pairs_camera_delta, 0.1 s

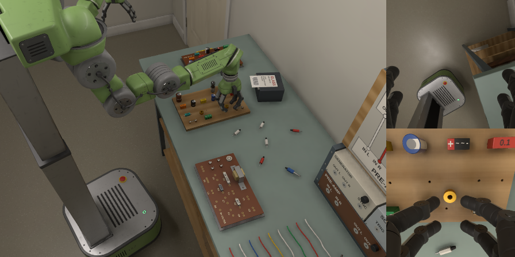R 155 -100 1470, 4 69 72, 94 -27 21, 25, tips 18 -21 147, 18 21 147, -18 21 146, -18 -21 147. L -361 -541 1653, 1 63 78, 100 2 -2, 126, tips 18 74 147, 18 -74 147, -18 -74 147, -18 74 147. Base. Camera 1124, -1 -63 -77

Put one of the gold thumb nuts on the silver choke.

R: position x=+0 y=+3 z=+4 grip=-1 thumb thumb_x=+0 thumb_y=+0 thumb_z=+0 index index_x=+0 index_y=+0 index_z=+0 middle middle_x=+0 middle_y=+0 middle_z=+0 ring ring_x=+0 ring_y=+0 ring_z=+0 | L: position x=+0 y=+0 z=+0 | base forward=+0 left=+0 turn_left=+0.0
